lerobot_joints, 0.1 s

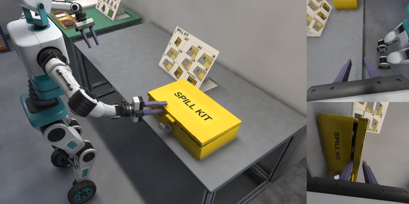R joints 38 93 -91 120 -50 -63 45, 462 -511 129, 94 -30 -13, 14 0 99, 37. L joints 109 78 -111 115 116 -64 -50, 409 243 172, 9 -52 -85, -98 -18 0, 51. Torso joints 365. Base. Camera -116 -1285 994, 42 63 -65, 83 -56 -1
{"right_j1.pos": 38.0, "right_j2.pos": 92.6, "right_j3.pos": -91.3, "right_j4.pos": 119.8, "right_j5.pos": -49.7, "right_j6.pos": -62.9, "right_j7.pos": 45.3, "right_grip.pos": 29, "left_j1.pos": 109.2, "left_j2.pos": 77.6, "left_j3.pos": -111.2, "left_j4.pos": 115.2, "left_j5.pos": 116.4, "left_j6.pos": -63.7, "left_j7.pos": -49.6, "left_grip.pos": 40, "t1.pos": 365.4, "forward.pos": 0.0, "left.pos": 0.0, "turn_left.pos": 0.0}

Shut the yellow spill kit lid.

{"right_j1.pos": 37.0, "right_j2.pos": 93.8, "right_j3.pos": -92.1, "right_j4.pos": 121.6, "right_j5.pos": -50.8, "right_j6.pos": -64.3, "right_j7.pos": 45.7, "right_grip.pos": 29, "left_j1.pos": 109.3, "left_j2.pos": 77.7, "left_j3.pos": -111.2, "left_j4.pos": 115.3, "left_j5.pos": 116.4, "left_j6.pos": -63.7, "left_j7.pos": -49.6, "left_grip.pos": 40, "t1.pos": 365.4, "forward.pos": -0.1, "left.pos": 0.0, "turn_left.pos": 0.0}
